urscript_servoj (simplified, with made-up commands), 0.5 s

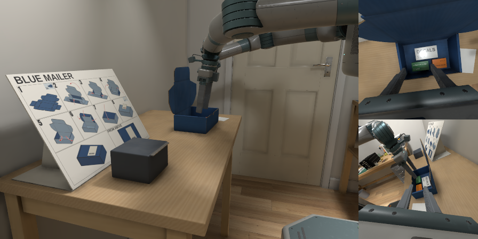R joints 88 44 -107 66 -20 68 -64, 695 -209 949, -8 86 -50, 85 -20 -48, 36. L joints 86 17 -98 89 -101 78 -110, 661 26 856, 14 -1 -99, -7 -100 0, 84. Torso joints 687. Base. Camera 441 1036 1055, 30 -92 -24, -95 -31 0
right: servoj([1.5289, 0.7707, -1.8589, 1.1507, -0.3515, 1.1886, -1.1196])
right: rq_move(184)
left: servoj([1.5041, 0.3030, -1.7078, 1.5537, -1.7710, 1.3603, -1.9277])
left: rq_move(88)
set_torso([0.687])
set_base([0.000, 0.000, 0.0000])

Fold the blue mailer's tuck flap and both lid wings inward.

right: servoj([1.3894, 0.7511, -1.8291, 1.0086, 0.0169, 1.2842, -0.7938])
left: servoj([1.5848, 0.4626, -1.6253, 1.5045, -1.6142, 1.4582, -1.7278])
set_base([0.000, 0.000, -0.0002])
